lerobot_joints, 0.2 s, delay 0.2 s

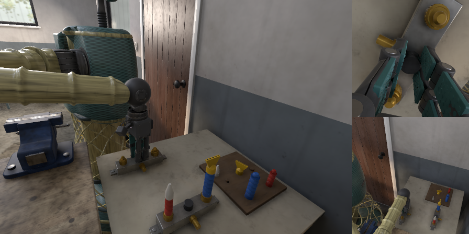R joints 99 49 76 128 91 81 171, 570 -136 53, 0 0 -100, -100 5 0, 21. Torso joints 599. Base. Camera 1009 -400 434, -64 64 -41, 69 72 5
{"j1.pos": 99.4, "j2.pos": 49.0, "j3.pos": 76.3, "j4.pos": 127.7, "j5.pos": 90.9, "j6.pos": 81.3, "j7.pos": 171.0, "grip.pos": 18, "t1.pos": 598.8, "forward.pos": 0.0, "left.pos": 0.0, "turn_left.pos": 0.0}

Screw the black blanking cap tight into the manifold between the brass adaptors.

{"j1.pos": 99.4, "j2.pos": 49.0, "j3.pos": 76.3, "j4.pos": 127.9, "j5.pos": 90.4, "j6.pos": 81.1, "j7.pos": 171.4, "grip.pos": 31, "t1.pos": 598.8, "forward.pos": 0.1, "left.pos": 0.0, "turn_left.pos": 0.0}
